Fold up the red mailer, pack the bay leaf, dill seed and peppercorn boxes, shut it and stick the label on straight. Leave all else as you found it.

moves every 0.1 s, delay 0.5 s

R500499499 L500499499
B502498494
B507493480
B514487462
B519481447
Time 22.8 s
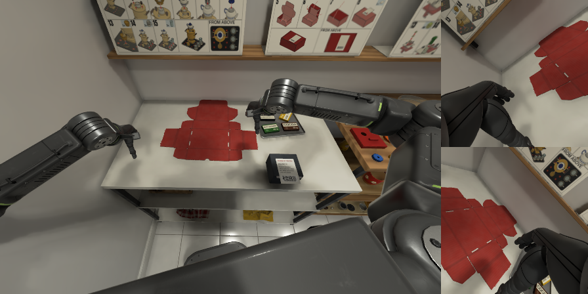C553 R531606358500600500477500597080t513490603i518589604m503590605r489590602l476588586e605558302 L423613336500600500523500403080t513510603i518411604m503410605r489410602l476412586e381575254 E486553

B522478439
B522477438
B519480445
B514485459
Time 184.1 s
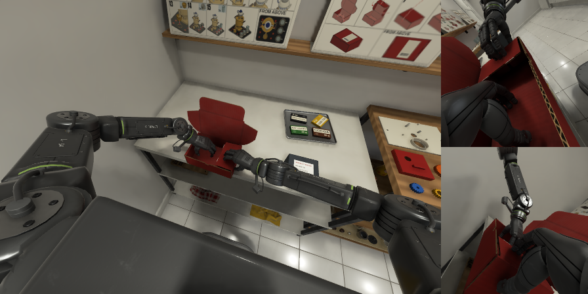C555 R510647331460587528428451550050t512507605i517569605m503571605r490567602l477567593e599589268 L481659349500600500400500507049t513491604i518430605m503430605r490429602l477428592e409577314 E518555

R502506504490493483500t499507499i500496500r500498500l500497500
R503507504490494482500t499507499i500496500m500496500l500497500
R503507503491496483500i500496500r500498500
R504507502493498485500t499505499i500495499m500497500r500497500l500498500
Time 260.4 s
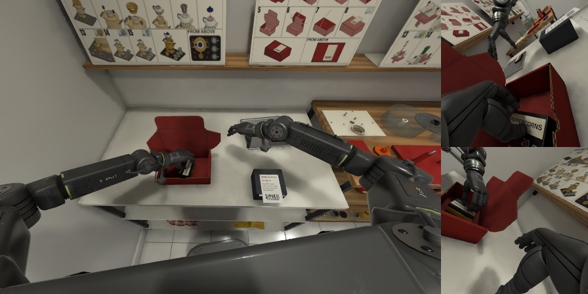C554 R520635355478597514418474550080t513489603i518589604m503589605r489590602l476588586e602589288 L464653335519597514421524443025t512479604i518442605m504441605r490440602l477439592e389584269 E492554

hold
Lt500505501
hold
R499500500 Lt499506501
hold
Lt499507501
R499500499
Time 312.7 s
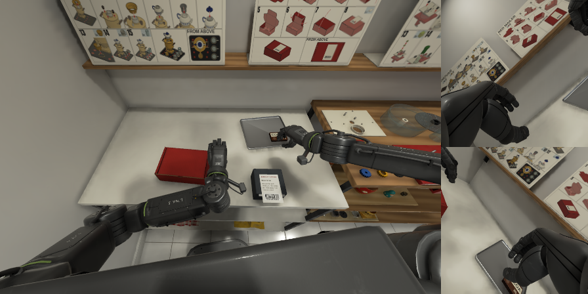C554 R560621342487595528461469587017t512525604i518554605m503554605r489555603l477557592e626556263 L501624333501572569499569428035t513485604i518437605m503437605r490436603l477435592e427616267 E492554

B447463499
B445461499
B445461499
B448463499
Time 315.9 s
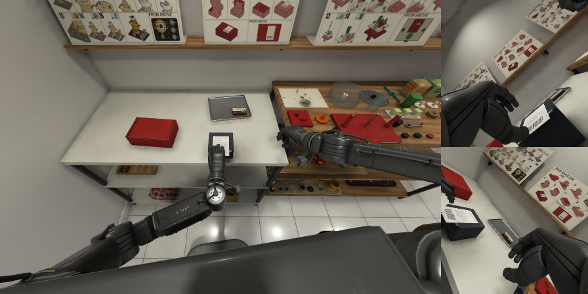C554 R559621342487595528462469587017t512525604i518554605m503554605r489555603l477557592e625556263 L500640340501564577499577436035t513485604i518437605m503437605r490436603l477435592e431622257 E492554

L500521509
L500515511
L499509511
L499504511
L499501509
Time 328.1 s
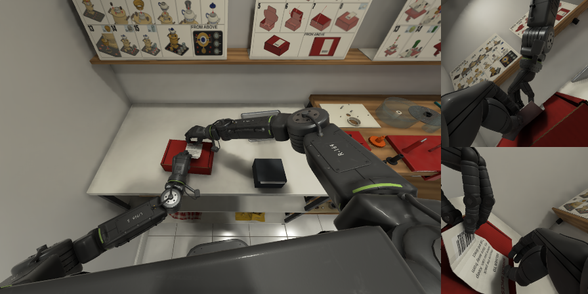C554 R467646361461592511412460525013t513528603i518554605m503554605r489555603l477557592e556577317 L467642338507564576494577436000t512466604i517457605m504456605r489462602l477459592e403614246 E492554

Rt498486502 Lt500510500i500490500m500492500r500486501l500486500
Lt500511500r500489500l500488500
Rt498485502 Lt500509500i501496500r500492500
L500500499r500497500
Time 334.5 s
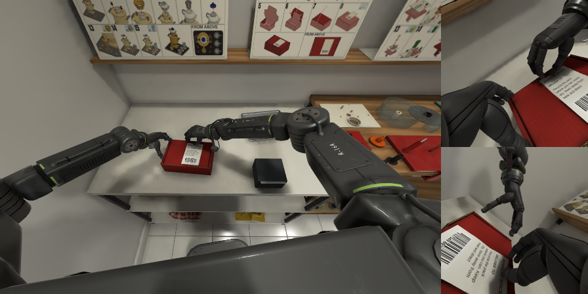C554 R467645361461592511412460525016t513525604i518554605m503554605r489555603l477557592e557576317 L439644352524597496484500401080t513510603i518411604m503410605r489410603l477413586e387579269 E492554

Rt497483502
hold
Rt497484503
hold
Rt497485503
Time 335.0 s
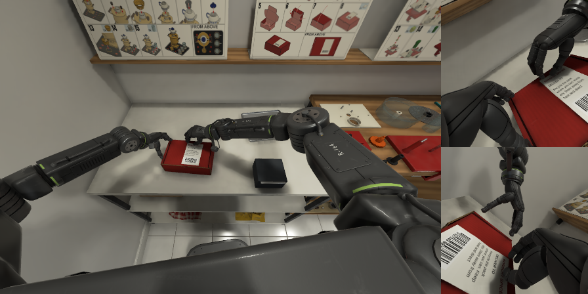C554 R467646361461592511412460525017t513524603i518554605m503554605r489555603l477557592e557576317 L439644352524597496484500401080t513510603i518411604m503410605r489410603l477413586e387579269 E492554

hold
hold
hold
hold
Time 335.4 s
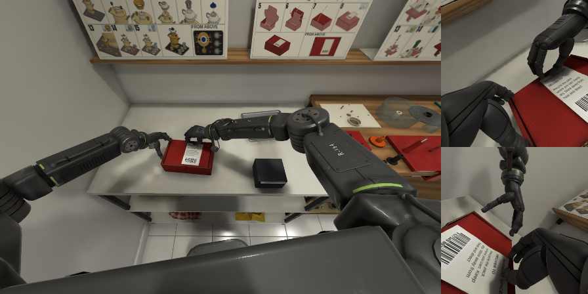C554 R467645361461592511412460525017t513525603i518554605m503554605r489555603l477557592e557576317 L439644352524597496484500401080t513510603i518411604m503410605r489410603l477413586e387579269 E492554

hold
hold
hold
hold
hold
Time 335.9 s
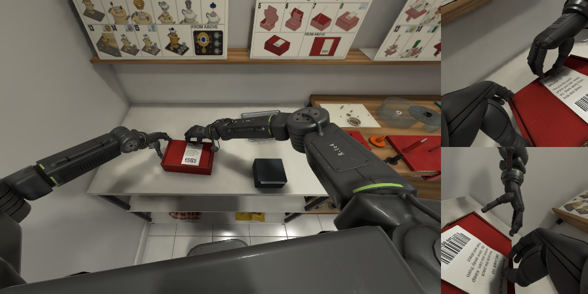C554 R467645361461592511412460525016t513525604i518554605m503554605r489555603l477557592e557576317 L439644352524597496484500401080t513510603i518411604m503410605r489410603l477413586e387579269 E492554

hold
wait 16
Rt497483502
hold
hold
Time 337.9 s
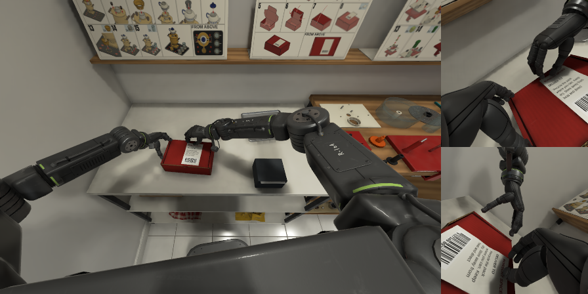C554 R467645361461592511412460525016t513525604i518554605m503554605r489555603l477557592e557576317 L439644352524597496484500401080t513510603i518411604m503410605r489410603l477413586e387579269 E492554

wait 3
L501505501500501500500
L501510501
L501514501
L500514500
L500512500
L501512500
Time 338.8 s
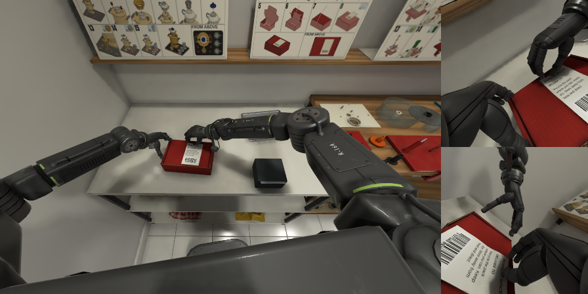C554 R467645361461592511412460525016t513525604i518554605m503554605r489555603l477557592e557576317 L439644352524597496484500401080t513510603i518411604m503410605r489410603l477413586e387579269 E492554

L501512500m499499502
Lm498500502
Lm497499503
hold
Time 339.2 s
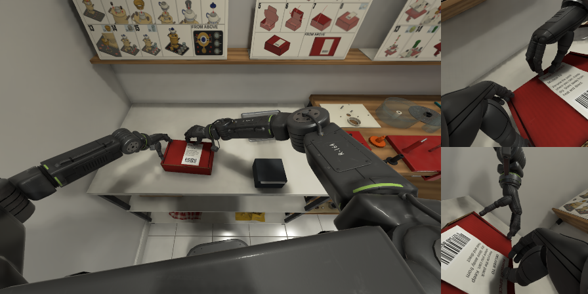C554 R467645361461592511412460525016t513525604i518554605m503554605r489555603l477557592e557576317 L439647352524597497483501401080t513510603i518411604m504411604r489410603l477413586e388581270 E492554

Rt499483501 Lm496498503
hold
Rt500482501 Lm495497502
hold
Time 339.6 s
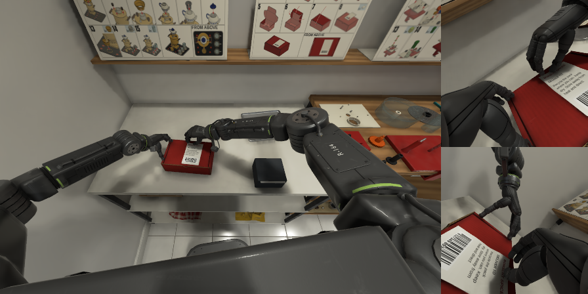C554 R467645362461592511412460525016t511525604i518554605m503554605r489555603l477557592e556577318 L438647354524597499483504402080t513511603i518411604m506411604r489410603l477413586e388582270 E492554

hold
Rt501482502 Lm494497501
Lm494496501
Lm493496501
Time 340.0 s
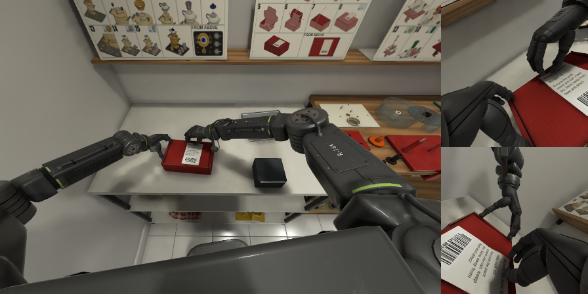C554 R467646362461592511412460525016t511525604i518554605m503554605r489555603l477557592e556577318 L438647354524597500483505402080t513511603i518411604m506412605r489410603l477413586e388582270 E492554

Rt502482502
Lm493495501
hold
R501505501500499500500
hold
Lm494494501
Rt502483502
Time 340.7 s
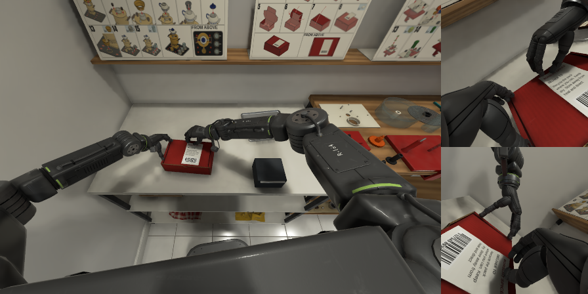C554 R466646362461591511412460525016t512525604i518554605m503554605r489555603l477557592e556577318 L438647354525597501483505402080t513511603i518411604m504412605r489410603l477413586e388582270 E492554

hold
Lm494493500
R501505497499504500500t503483503
R501505492499508500500
R499506483499515500500
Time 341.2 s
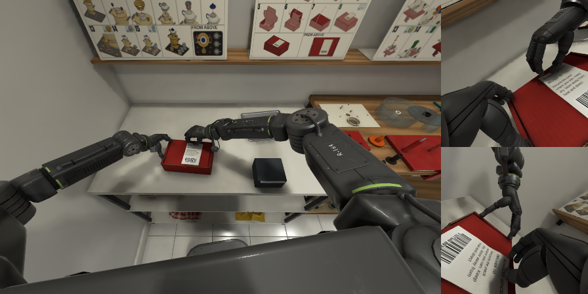C554 R466646362461591511412459524016t512525604i518554605m503554605r489555603l477557592e556577318 L438647354524597501483505402080t513511603i518411604m503412606r489410603l477413586e388582270 E492554

R498507474500520500500 Lm494492499
R497508466500522500500t505484501e523528485
R497508460500521500500e520531483 Lm495492499
R496507459499516501500t508484501e515529484
R496506459499510501500e511525486
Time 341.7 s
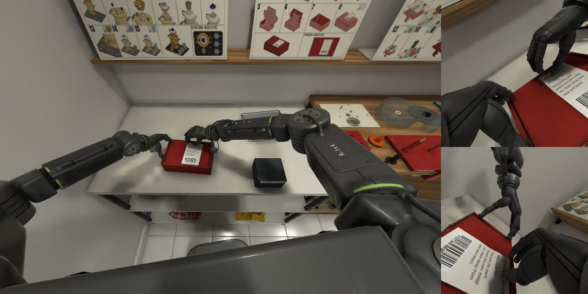C554 R466645360462591514414459530017t511524605i518554605m503554605r489555603l477557592e558577318 L438647353524597501483505402080t513511603i518411604m503411606r489410603l477413586e388582270 E492554

R493506466t508483502e504520489
R490506475t506485501e498514493
R485506485t505487501e490510496
R481506493e484507499 Lm496495500
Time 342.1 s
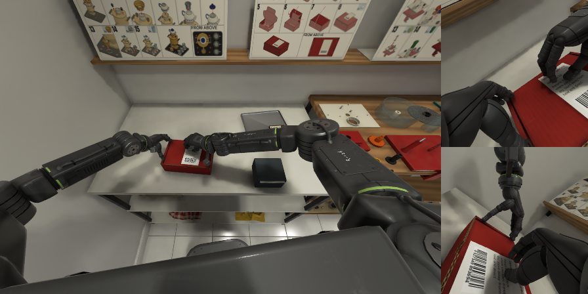C554 R465646349466591522422460547016t510525604i518554605m503554605r489555603l477557592e565585314 L438647353524597500483505402080t513511603i518411604m503409605r489410603l477413586e388582270 E492554

R482506502t504489501
R485506510t505492501
R490507522t505494501
R496507533t504497501 Lm496496501
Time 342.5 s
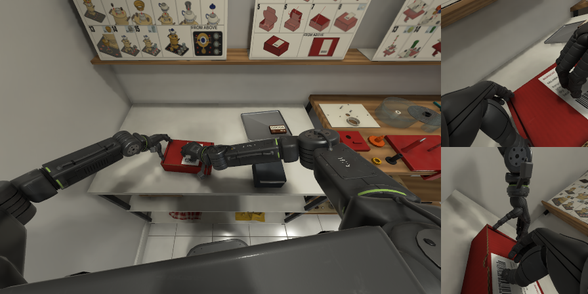C554 R463646341466591523424459550020t513521605i518554605m503554605r489555603l477557592e565589312 L438647353524597500483505402080t513511603i518411604m503409605r489410603l477413586e387582270 E492554

R500507542t500500501 Lm497497501
R503507547t497501501
R504506548t492500500
R505505546t491498500 Lm496498501
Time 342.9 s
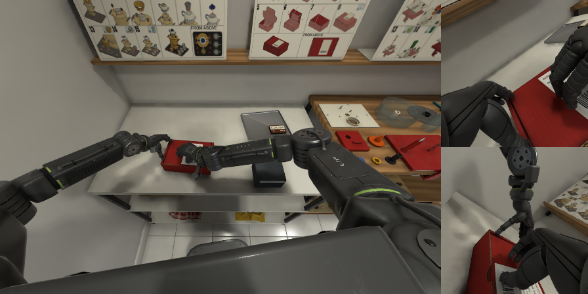C554 R459645342467592522424460551025t517516605i518554605m503554605r489555603l477557592e560588313 L438647354524597500483504402080t513510603i518411604m503408604r489410603l477413586e387582271 E492554

R507505539
R510504530t490495501 Lm496498502
R516504520t491494501 Lm496499502
R524504512t490494501
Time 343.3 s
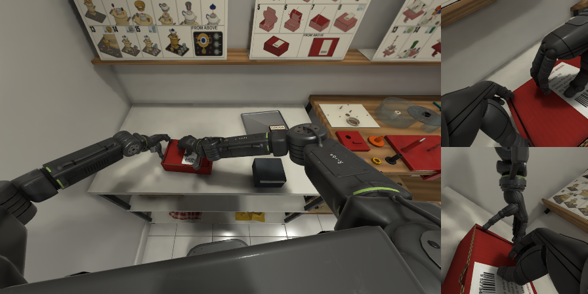C554 R459646353466592522424460551018t521523605i518554605m503554605r489555603l477557592e557585315 L438647354524597500483505402080t513511603i518411604m504408605r489410603l477413586e388582270 E492554

R530504505t492492501
R532504501t493491501 Lt499499500m495499501
R528504496 Lt499498500
R522504491t497490502
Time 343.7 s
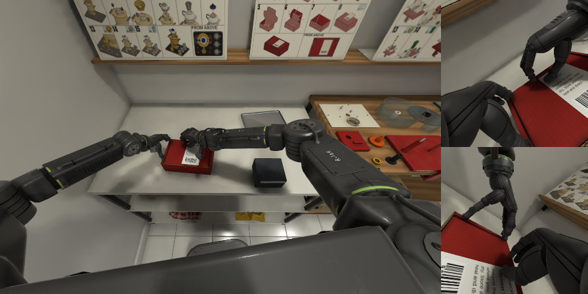C554 R462646363466591522424460551014t515527604i518554605m503554605r489555603l477557592e556583316 L438647354524597500483505402080t513511603i518411604m504409605r489410603l477413586e388582270 E492554

R513504483t499489502e520503494 Lt499497500
R506504474t501488502e516506494
R500504466t502488502e515509492 Lt500499500
R497505460t504487502e513512491
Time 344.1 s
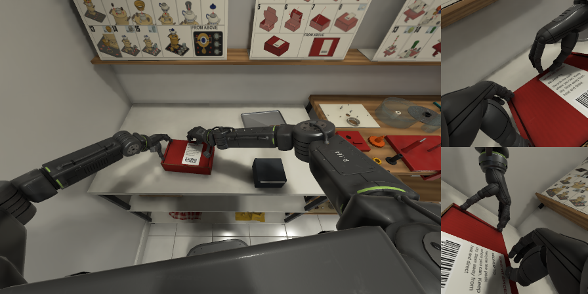C554 R470646363466591523424459551013t509528603i518554605m503554605r489555603l477557592e564583314 L438647353524597500483505402080t513511603i518411604m504410606r489410603l477413586e388582270 E492554

R496505457t505488502e512513490 Lt500499500m495499500
R496505457t506489502 Lt501498501
R496505463t507489502 Lt501497501
R496505471
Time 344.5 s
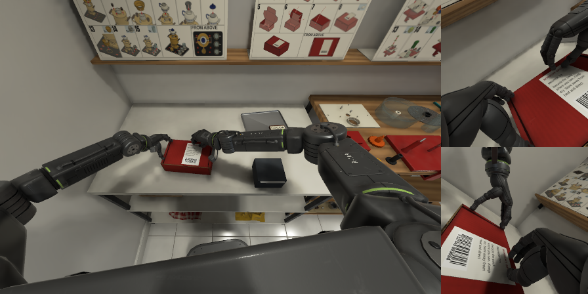C554 R473646356466591523424459551015t507526603i518554605m503554605r489555603l477557592e569584313 L438647353524597500483505402080t512508603i518411604m504410605r489410603l477413586e388582270 E492554

R497504482t506489502
R497504490t506490502 Lt501498500m495499502
hold
hold
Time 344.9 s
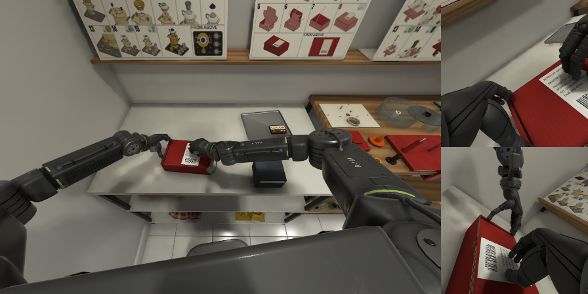C554 R472646343466591523424459551017t510525604i518554605m503554605r489555603l477557592e573588310 L438647353524597500483504402080t512509603i518411604m503410604r489410603l477413586e388582270 E492554

hold
hold
hold
Lm496499502
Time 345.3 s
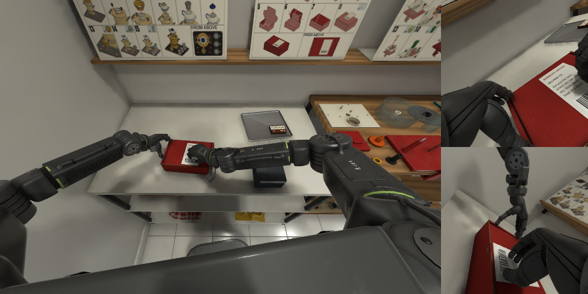C554 R471646339466591523424459551017t513524604i518554605m503554605r489555603l477557592e573589309 L438647353524597500483504402080t513508603i518411604m503410605r489410603l477413586e388582270 E492554

hold
hold
Rt504491502
hold
Rt504492502
hold
hold
hold
hold
Rt504491501
hold
Lm496499501
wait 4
Rt504491501
hold
hold
hold
Rt504492501
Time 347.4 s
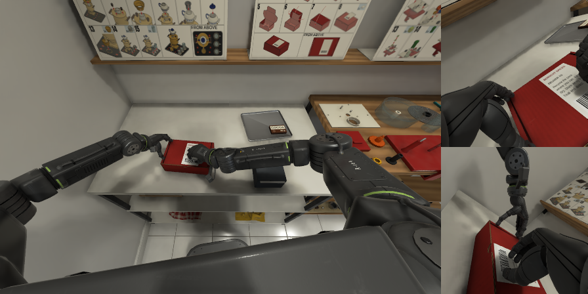C554 R471646339466591523424459551017t513524604i518554605m503554605r489555603l477557592e573589309 L438647353524597500483505402080t513507603i518411604m503410605r489410603l477413586e388582270 E492554

hold
hold
hold
hold
hold
Rt503493501
hold
hold
Rt503493502
hold
hold
Lm497499501
hold
hold
Rt502493501
hold
Lm496500502
Lt499499500
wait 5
Rt502494502
hold
hold
hold
hold
Rt502493501
hold
hold
hold
hold
